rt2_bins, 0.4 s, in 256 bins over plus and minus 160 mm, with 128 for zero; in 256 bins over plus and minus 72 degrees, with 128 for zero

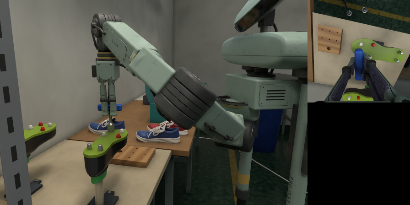R 614 -47 248, 0 0 -100, 18 98 0, 16. Camera 568 680 420, -12 -97 -21, -99 12 0

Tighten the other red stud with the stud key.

0 128 128 132 128 128 185 254
